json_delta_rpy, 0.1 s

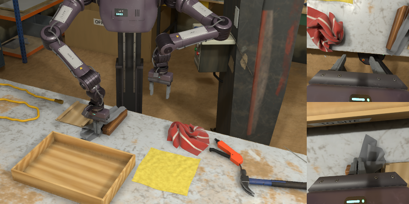R 479 -132 42, 1 0 -100, -38 -92 0, 3. L 349 161 172, 0 0 -100, -38 -92 0, 72. Base. Camera 1945 68 1114, -85 3 -53, 2 100 3

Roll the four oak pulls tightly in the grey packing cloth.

{"right": {"position": {"x": -3.6, "y": -3.8, "z": 5.8}, "grip": 0.03}}
